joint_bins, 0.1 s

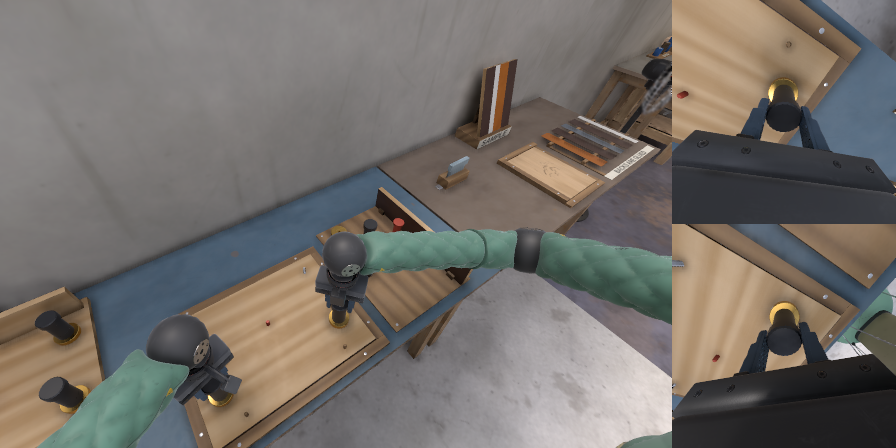R joints 48 20 -66 108 -127 106 121, 642 63 90, 0 0 -100, -74 -68 0, 42. L joints 69 68 -91 116 -107 76 -112, 633 383 90, 0 0 -100, -29 96 0, 42. Torso joints 800. Base. Camera 344 297 795, 55 -39 -74, -55 -83 3

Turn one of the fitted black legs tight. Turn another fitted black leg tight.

121 125 136 128 122 134 165 75 129 128 127 128 128 127 86 75 128 128 128 128
